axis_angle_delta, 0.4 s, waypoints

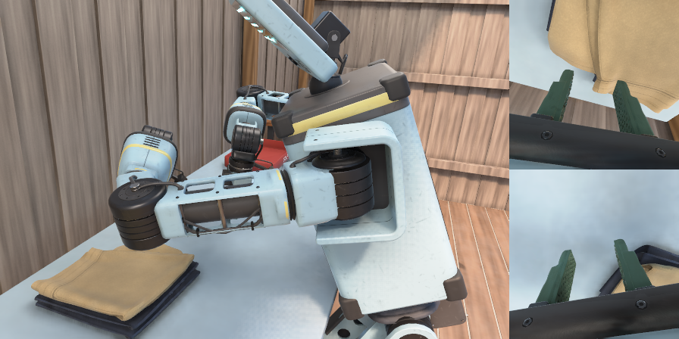R 324 -114 136, 14 5 -99, -38 92 0, 45. L 541 28 159, 29 -1 -96, 5 100 1, 46. Base. Camera 89 904 636, 16 -93 -34, -98 -19 4

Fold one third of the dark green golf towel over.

right position: 0.0 0.0 0.0; rotation: 0.56 -0.83 0.07 0.5
left position: 0.0 -0.1 0.0
base: -1.7 -5.7 -2.6
